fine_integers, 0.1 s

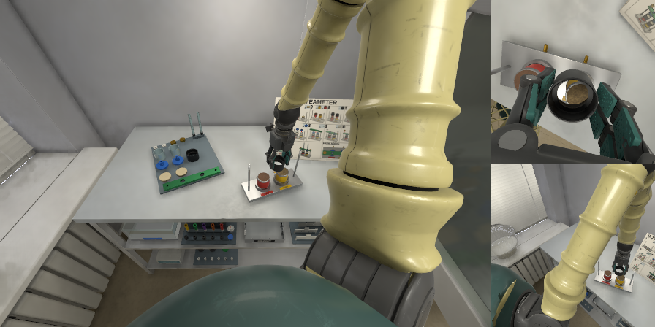R 481 -521 134, 1 1 -100, -33 -95 -1, 58. Head -39 45. Camera 113 -52 706, 55 -44 -71, -63 -78 0
48060,-52073,13379,-30893,5186,-113,5793,-6773,7917

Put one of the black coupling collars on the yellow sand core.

46228,-53004,12887,-31006,4927,-44,4808,-6751,7915
